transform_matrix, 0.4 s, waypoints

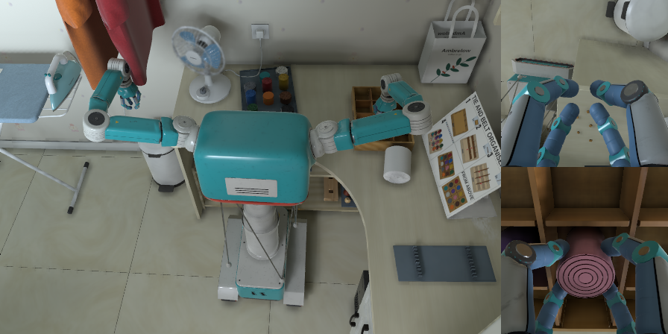R 362 -524 72, 1 0 -100, -72 69 -1, 44, tips 0 -28 123, 29 0 123, 0 30 123, -28 0 122. L 279 558 198, -1 1 -100, 60 80 0, 20, tips 0 17 123, 17 0 123, 0 -17 123, -17 0 123. Base. Camera -1026 -188 1621, 57 11 -81, 10 -99 -7
right matrix: -0.691 -0.723 0.010 0.362 -0.723 0.691 -0.004 -0.524 -0.004 -0.010 -1.000 0.072; gripper: 0.044; thumb: 0.000 -0.028 0.123; index: 0.029 0.000 0.123; middle: 0.000 0.030 0.123; ring: -0.028 0.000 0.122
left matrix: -0.799 0.601 -0.010 0.279 0.601 0.799 0.005 0.558 0.011 -0.002 -1.000 0.198; gripper: 0.020; thumb: 0.000 0.017 0.123; index: 0.017 0.000 0.123; middle: 0.000 -0.017 0.123; ring: -0.017 0.000 0.123
base: 0.000 0.000 0.000

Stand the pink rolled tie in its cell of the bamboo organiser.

right matrix: -0.691 -0.723 0.010 0.362 -0.723 0.691 -0.004 -0.525 -0.004 -0.011 -1.000 0.066; gripper: 0.029; thumb: 0.000 -0.015 0.118; index: 0.012 0.000 0.116; middle: -0.001 0.014 0.117; ring: -0.012 0.000 0.116
left matrix: -0.799 0.602 -0.009 0.279 0.601 0.799 0.005 0.558 0.011 -0.001 -1.000 0.198; middle: 0.000 -0.016 0.123; ring: -0.016 0.000 0.123
base: 0.000 0.000 -0.001
